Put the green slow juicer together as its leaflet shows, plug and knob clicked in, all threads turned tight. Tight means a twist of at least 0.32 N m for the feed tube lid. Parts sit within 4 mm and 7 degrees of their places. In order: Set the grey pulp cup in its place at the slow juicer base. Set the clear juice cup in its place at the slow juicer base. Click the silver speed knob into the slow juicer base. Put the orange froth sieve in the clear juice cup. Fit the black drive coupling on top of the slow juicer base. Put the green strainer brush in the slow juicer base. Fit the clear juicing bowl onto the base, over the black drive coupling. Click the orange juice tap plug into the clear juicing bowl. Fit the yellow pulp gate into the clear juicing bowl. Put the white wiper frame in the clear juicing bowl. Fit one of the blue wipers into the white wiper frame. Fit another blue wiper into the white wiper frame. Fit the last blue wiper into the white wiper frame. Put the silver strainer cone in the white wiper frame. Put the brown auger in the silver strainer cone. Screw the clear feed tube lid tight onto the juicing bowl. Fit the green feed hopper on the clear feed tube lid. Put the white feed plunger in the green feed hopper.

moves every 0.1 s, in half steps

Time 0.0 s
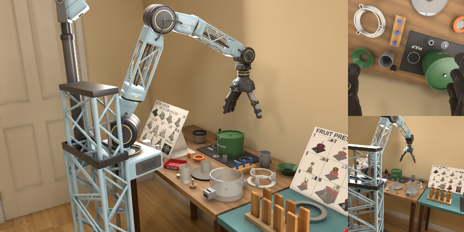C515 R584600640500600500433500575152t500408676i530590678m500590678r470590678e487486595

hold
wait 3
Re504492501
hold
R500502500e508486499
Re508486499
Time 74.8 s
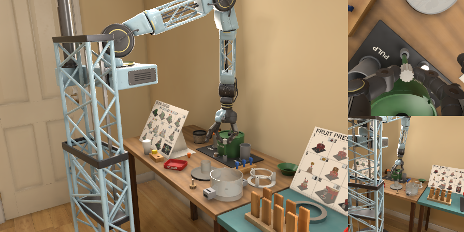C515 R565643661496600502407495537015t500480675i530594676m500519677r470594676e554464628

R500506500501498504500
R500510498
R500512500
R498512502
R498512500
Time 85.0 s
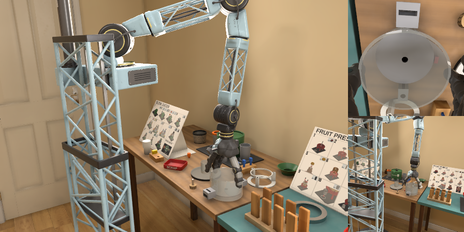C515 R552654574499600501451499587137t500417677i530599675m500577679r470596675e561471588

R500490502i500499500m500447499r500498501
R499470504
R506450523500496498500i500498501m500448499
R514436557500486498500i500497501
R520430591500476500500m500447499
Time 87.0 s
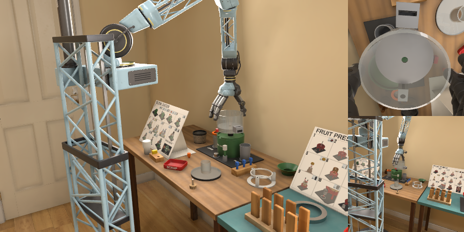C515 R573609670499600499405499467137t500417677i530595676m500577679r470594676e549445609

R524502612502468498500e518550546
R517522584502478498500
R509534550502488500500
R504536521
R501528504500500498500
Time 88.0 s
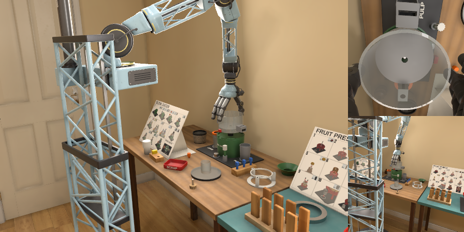C515 R577616689500600499413500451137t500417677i530595676m500577679r470594676e553458620

R500502500
R500506498498500502500
R502508500
R500510500
R500510500
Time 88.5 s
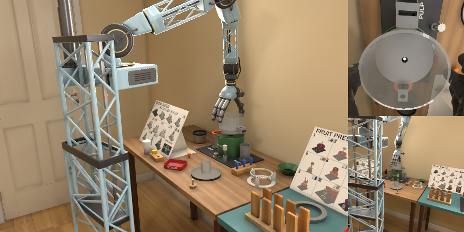C515 R577618689499600498413498451137t500417677i530595676m500577679r470594676e554460620

R500510498
R500510500
R500508500
R500508500
R500508500
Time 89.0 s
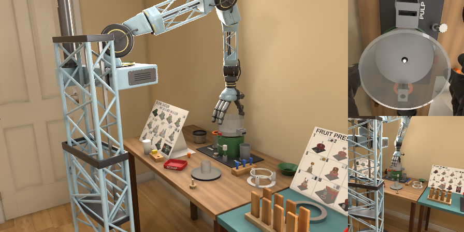C515 R577621689499600498413498451137t500417677i530595676m500577679r470594676e555462621

R500510500
R498510500
R498510500
R498510500
R500510498
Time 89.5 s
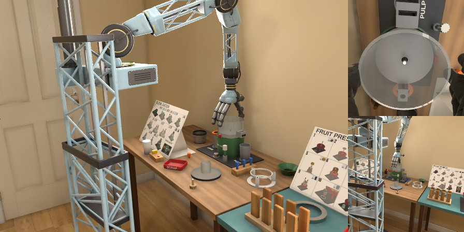C515 R577624689499600498413498451137t500417677i530595676m500577679r470594676e555464622

R500508498
R500504498
R500498500
hold
R500498500
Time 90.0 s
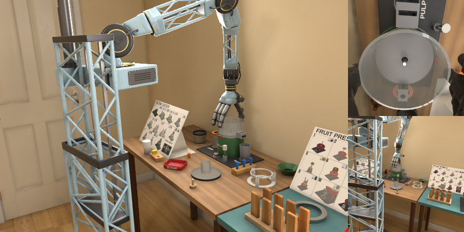C515 R577625689499600498413498451137t500417677i530595676m500577679r470594676e556465623

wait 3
R500500500t500523504m500457501
Rt500509502m500483502
Rt500499500m500500501
Rm500501500
Rt500499500
Rm500500501
Rt500498501m500502501
Rt500494500i500508496m500508500r500509496
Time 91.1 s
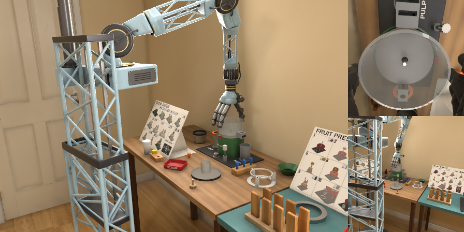C515 R577625689499600498413498451143t500414676i530595676m500580679r470594676e556465623

Rt500494500i500519490r500517491
Ri500520488m500506499r500517491
Ri500517489r500516490
Ri500511492r500515489
Ri500510492r500512491
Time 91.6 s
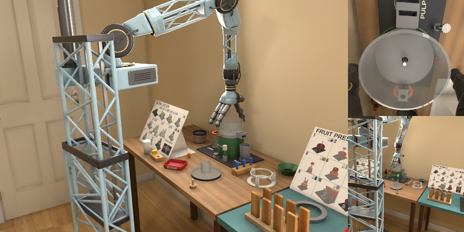C515 R577625689499600498413498451152t500408676i530618662m500588679r470617664e555465623

hold
Rt500502500r500503497
Ri500502498r500502498
R500494500r500503497
R500486500r500504496
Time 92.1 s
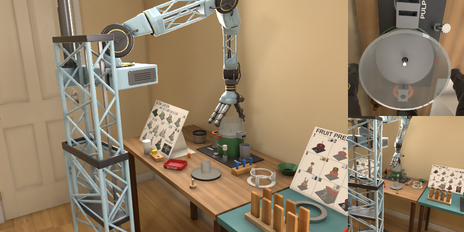C515 R577625689499600498413498451152t500410676i530623659m500588679r470621660e555465623

R500472500i500503497
R498458498
R500450500r500505496
R500450500
R500462502r500504497
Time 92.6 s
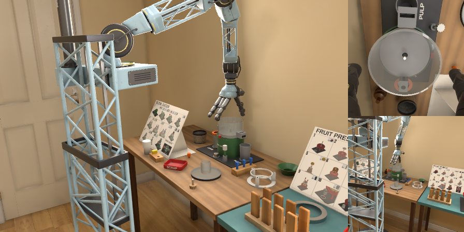C515 R577615689499600498413499451152t500410676i530622659m500588679r470624657e553457620

R500480500r500500499
R500494500
Rr500499500
hold
Rt500501499i500501499m500500499r500503497
Rt500499499i500493506m500492502r500496504
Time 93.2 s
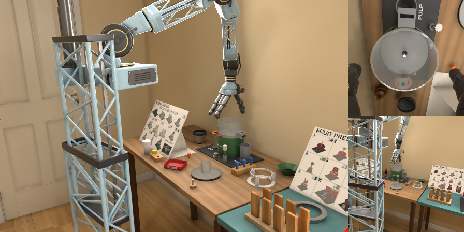C515 R577613689499600498413498451152t500410676i530622659m500588678r470619662e553456619

Rt500520507i500486511m500482505r500492507
Rt500522507i500489508m500482505r500490507
Ri500484510m500482504r500484510
Rt500512503i500485509m500482503r500484510
Rt500508501i500492505m500484502r500492505
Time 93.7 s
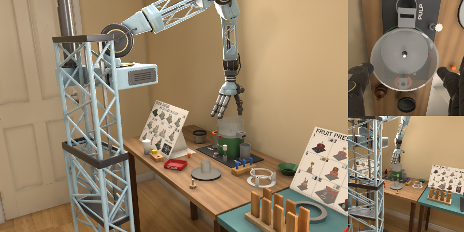C515 R577613689499600498413498451111t500430683i530598676m500565684r470599676e553456619

Rt500507501m500487501
Rt500507500m500492500r500501499
Rt500507500i500501499m500494499r500499500
Rt500506500m500495499r500499500
Rt500506499m500495498r500505498
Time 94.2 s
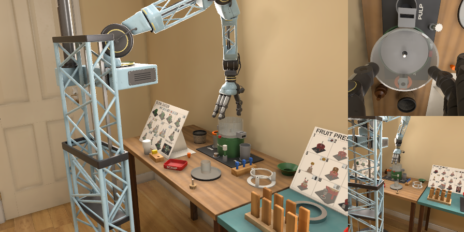C515 R577613689499600498413498451087t500440683i530593679m500550684r470591680e553456619

Rt500506499i500505497m500495498r500507497
Rt500506499m500495498
R490496498502498500500t500508499i500507497m500494498r500501499
R472490497504496503500t500508498m500494498r500497501
R445488492507492505500t500508498i500505498m500494498r500494502
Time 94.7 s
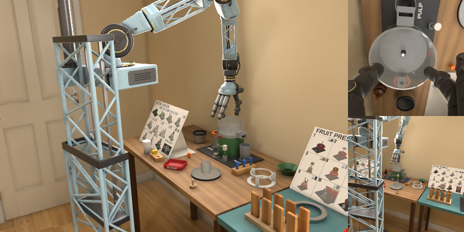C515 R575612689499600499414499450069t500449682i530595678m500541681r470594678e552455618

R413494488512486510500t500508497i500498501m500494497r500492503
R389508484518480513500t500508497m500495497r500492503
R377526482521476518500t500508497i500499500r500491503
R381550482521474520500t500509496r500492502
R393576484518476522500i500503498r500494501
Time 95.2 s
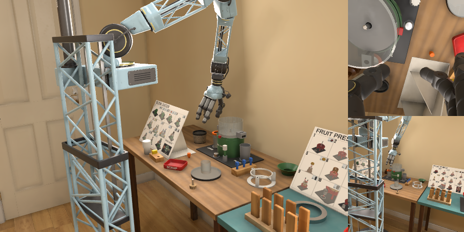C515 R549616685486598512423497436050t500461678i530591680m500535678r470583682e554455609

R404596489517478519500i500507497r500494501
R412606490515480519500r500494501
R417608489513482517500r500493501
R421606488512486514500i500503498r500493500
R427598489508490510500r500494500
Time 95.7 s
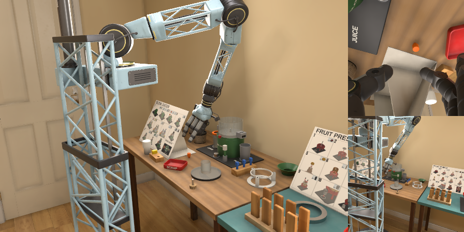C515 R526641682469593520436495423046t500465676i530594678m500535678r470573683e563482605

R436586492507492507500i500502499r500494500
R454570496503494505500i500506497r500493500
R476552496i500506497r500493500
R492532499i500503498r500493499
R498516500r500494499
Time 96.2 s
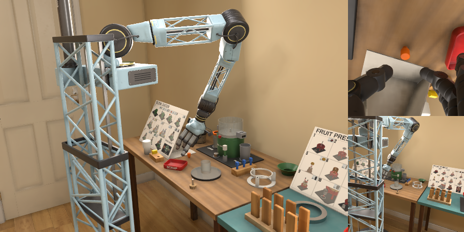C515 R516658681465591521439495421046t500465676i530594678m500535678r470563683e565497609

R500504500500500500500i500503499r500494499
Ri500506497r500493499
Ri500505497r500493499
R500500500i500498501r500493498
R500512500i500494502r500494498
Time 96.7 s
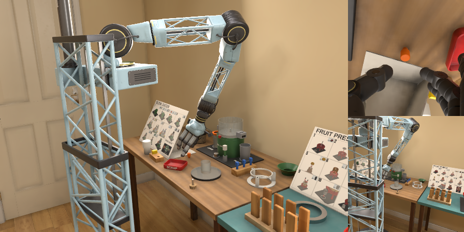C515 R516658681465591521439495421046t500465676i530595678m500535678r470552681e565498609

R502524500i500492503r500494498
R502536498i500495502r500494498
R502538500i500493502
R500534500i500493502
R502528500i500493502
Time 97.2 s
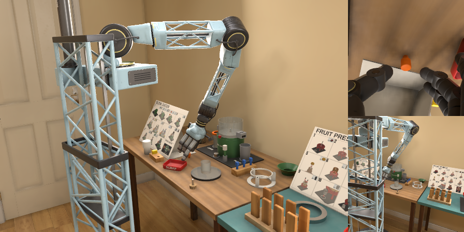C515 R517665682464591520440493421046t500465676i530592679m500535678r470545678e565505609

R500526498i500494502
hold
hold
hold
R499504496
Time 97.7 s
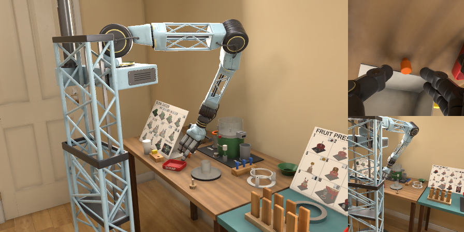C515 R517666682463591516440490421046t500465676i530596677m500535678r470545678e565508609

R499492496i500494503
R501474496
R500458498
R500450498
R500454498
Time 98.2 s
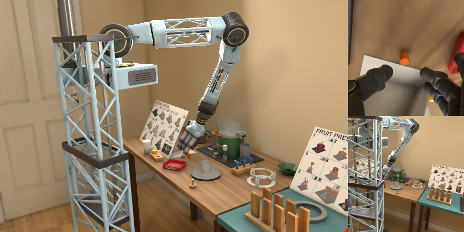C515 R517659681465591520439494421046t500465676i530590679m500535678r470545678e565499609

R500472500
hold
hold
hold
hold
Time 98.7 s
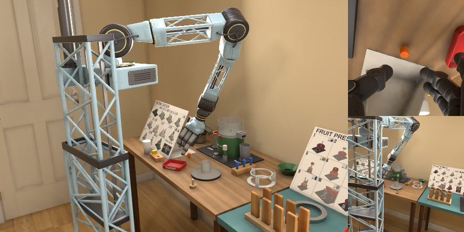C515 R517656681465591521439495421046t500465676i530590679m500535678r470545678e565496608

Ri500504497
Ri500490503
Ri500489503
Ri500486504
Ri500489502
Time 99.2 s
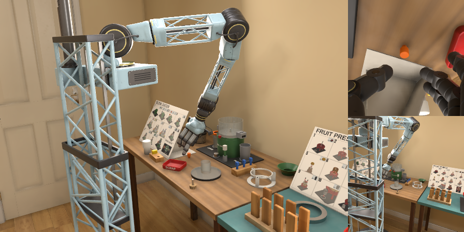C515 R517656681465591521439495421046t500465676i530578682m500535678r470545678e565496608

Ri500491501
Ri500492501
Ri500492500
Ri500492500
Ri500493500
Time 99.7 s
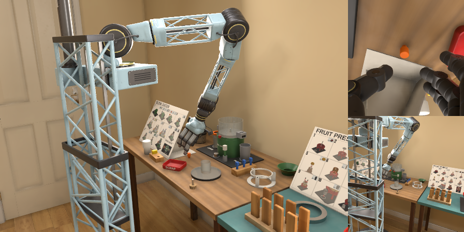C515 R517656681465591521439495421046t500465676i530565683m500535678r470545678e565496608

Ri500493499
Ri500493499
Ri500493499
R500502500498504500500i500493499
R500506502498508500500i500493499
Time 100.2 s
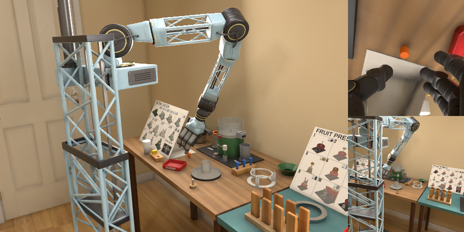C515 R517656681465591521438495422046t500465676i530555682m500535678r470545678e565496609

R499510504498508500500i500493498
R500516502i500494498
R500514500i500494498
Ri500495498
R500502500
hold
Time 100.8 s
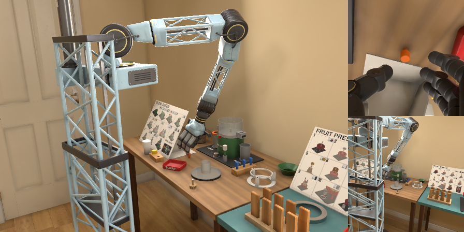C515 R517659681466592521436494423046t500465676i530545678m500535678r470545678e564497612

hold
R500512500502500500500
R498526500
R498536500
R502536500
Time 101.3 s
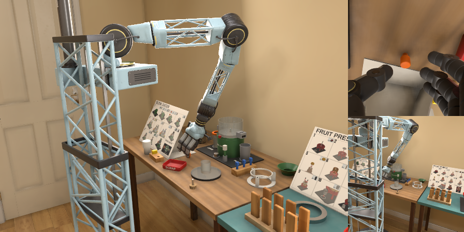C515 R517664681466591522436495423046t500465676i530545678m500535678r470545678e565501612

R500532500
R500526498
hold
R500506500
hold
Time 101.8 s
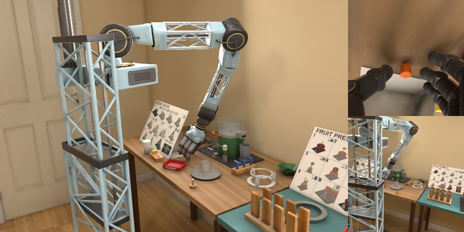C515 R517668681466591522436494423046t500465676i530544678m500535678r470545678e565506612

hold
hold
Rt500514500m500489501
Ri500500501
Rm500489501
Rm500491499
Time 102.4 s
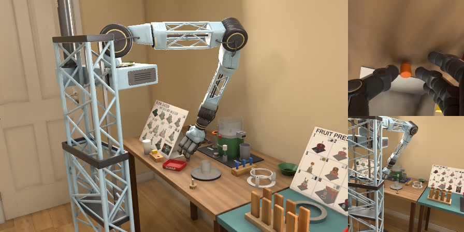C515 R517668681466591522436494423025t500477676i530544678m500525679r470545678e565505613

hold
hold
Rm500498500
Ri500501500m500498500
Rm500497500
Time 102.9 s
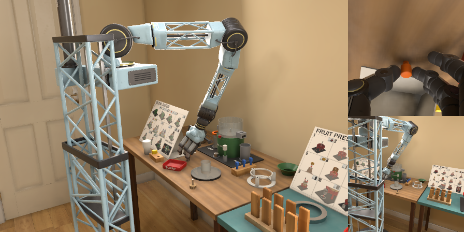C515 R517668681466591522436494423018t500479676i530544678m500520678r470545678e565505613

Rt500502501i500501499m500496500
Rm500495500
Rt500503501
Rt500503500m500496499
Rt500507499i500500501m500493498
Rt500509497m500492497
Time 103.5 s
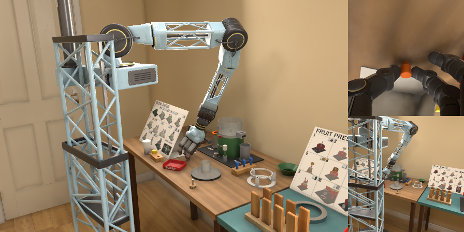C515 R517668681466591522436495423015t500480677i530545678m500518679r470545678e565505613

Rt500510496i500499502m500491496
Rt500510494m500490495
Rt500510494m500488495
Rt500509494m500486494
hold
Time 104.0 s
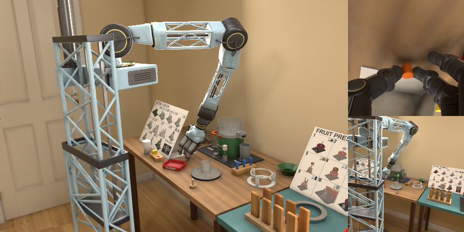C515 R517668681466591522436494423014t500483674i530544679m500520679r470545678e565505613

hold
hold
hold
R500480500502502500500
R507454497502506500500
R527426487502526500500t500498503i500500499m500496500
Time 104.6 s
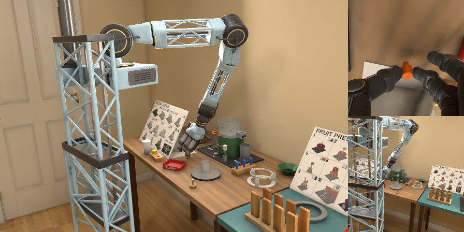C515 R518662681466591523434495425014t500483674i530544679m500520678r470545678e565501612

R547414474500546500500t500497505m500494499
R558414474500562500500t500497506m500491499
R554422481500566500500m500489497
R550428491500568500500t500503502m500489497
R547432496500570502500t500508497m500490496
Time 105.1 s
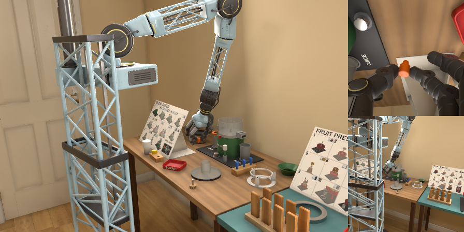C515 R531642677483591538405495470015t500476681i530544678m500514678r470545678e559471619

R546436502500570500500
R544438506500570500500
R540440515500570500500t500505493m500503499e454430553
R537442519500570500500t500504494m500503499e452436550
R535444521500570500500t500503493m500503498
